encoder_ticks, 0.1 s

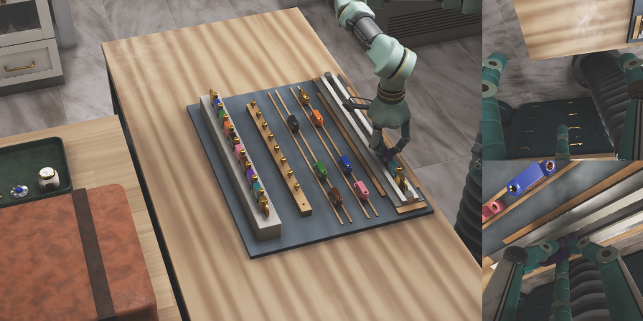R joints 84 55 -94 127 -129 100 34, 394 -237 945, 1 3 -100, -99 -14 -2, 12, tips 0 -14 147, 12 7 146, -13 7 147. L joints 112 30 -92 87 -114 123 -74, 519 153 1175, 0 0 -100, 0 -100 0, 142, tips 0 82 147, 71 -41 147, -71 -41 147. Torso joints 411. Base. Camera 1487 592 2136, -46 -57 -67, -77 64 -2
3006,2673,982,3491,580,3188,2431,12,0,-14,147,12,7,146,-13,7,147,3323,2387,997,3043,751,3450,1206,142,0,82,147,71,-41,147,-71,-41,147,411,0,0,2048

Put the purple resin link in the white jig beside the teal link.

2994,2669,979,3487,571,3179,2436,0,0,-7,144,6,3,143,-4,0,142,3323,2387,997,3043,751,3449,1206,142,0,82,147,71,-41,147,-71,-41,147,411,0,0,2048
